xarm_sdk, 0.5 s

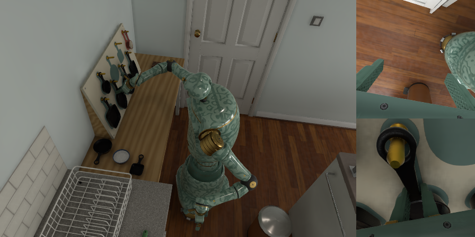R 615 -421 986, 75 -22 -62, -28 -96 0, 19. L 159 456 696, 2 -1 -100, -24 -97 0, 110. Base. Camera 420 1010 2218, -12 -67 -73, -99 14 4
right.set_servo_cartesian([615.5, -421.1, 986.2, 179.7, -51.7, -16.3])
right.set_gripper_position(149)
left.set_servo_cartesian([159.2, 456.3, 695.9, 179.9, -1.1, -13.9])
left.set_gripper_position(850)
base.move(0.0, 0.0, 0.0)

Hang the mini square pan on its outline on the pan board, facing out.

right.set_servo_cartesian([610.5, -419.1, 989.0, 179.7, -51.7, -16.2])
right.set_gripper_position(296)
left.set_servo_cartesian([159.0, 456.6, 695.8, 179.9, -1.2, -13.9])
base.move(0.1, 0.2, 0.0)
